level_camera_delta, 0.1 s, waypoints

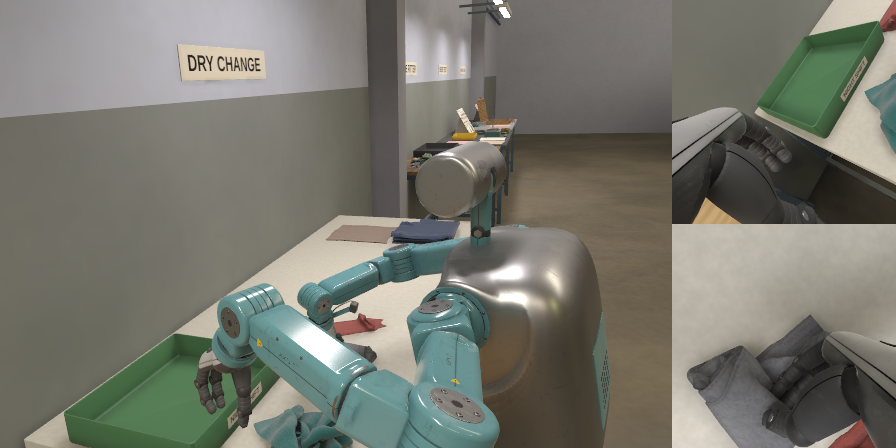R -21 702 1270, 32 54 78, -21 84 -50, 12, tips 15 34 124, 21 62 125, 4 61 125. L -187 479 700, 1 100 0, 73 -1 -68, 50, tips 15 -15 125, 21 -79 125, 4 -79 125. Base. Camera 1539, -1 26 96, 100 5 0

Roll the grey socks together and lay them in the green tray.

R500498501499500500518t499489501i500506501m499510500 L501500500500500500499t500501499i500500500m500500500 B500500500
